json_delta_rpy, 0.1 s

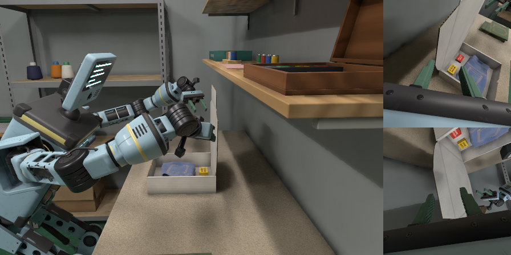R 706 -230 267, 36 78 -50, -90 43 1, 51. L 709 220 274, 36 -79 -50, -91 -41 0, 50. Base. Camera 650 -1147 561, 1 96 -27, 100 -2 -1

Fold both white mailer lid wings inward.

{"right": {"position": {"x": 3.8, "y": 1.9, "z": -0.8}}, "left": {"position": {"x": 3.6, "y": -2.6, "z": -0.5}}}
